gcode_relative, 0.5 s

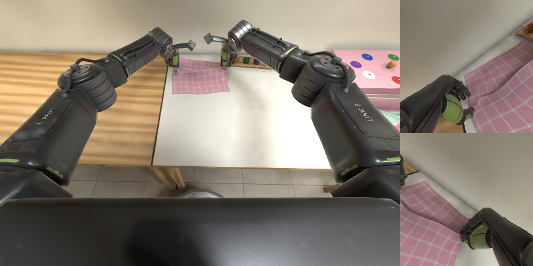R 711 -111 65, -1 4 -100, 100 -2 -1, 0, tips 15 41 125, 22 52 126, 5 49 125, -13 47 122, -28 49 109. L 716 111 42, 0 -2 -100, -100 1 0, 24, tips 15 -27 124, 21 -67 126, 4 -66 125, -13 -67 122, -28 -69 109. Base. Head 0 62. Camera 90 0 568, 47 0 -88, 0 -100 0

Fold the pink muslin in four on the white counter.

T1 G91 G1 X0.0 Y0.0 Z0.0 A0.0 B0.0 C0.0 S0.5
T2 G91 G1 X0.3 Y-0.3 Z-4.0 A0.0 B0.0 C0.0 S24.3
